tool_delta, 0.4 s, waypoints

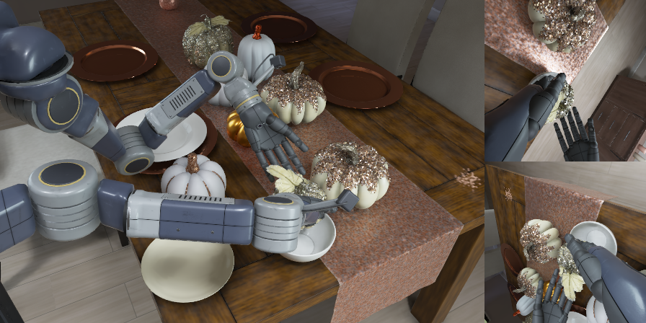R 119 562 620, 4 -1 100, 39 92 -1, 27, tips 56 104 74, 26 141 100, 5 152 103, -18 144 98, -39 121 88. L 106 561 681, 40 6 -91, -35 -91 -21, 30, tips 56 -104 75, 27 -143 97, 5 -153 102, -18 -146 97, -40 -123 85. Camera 794, 1 64 76, 100 -1 0

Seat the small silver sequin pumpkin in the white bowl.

R487546483505497501497t501500500i501502497m496494506r499498502l499502497 L478459532497503499498t499500501i500500500m500503504r500506506
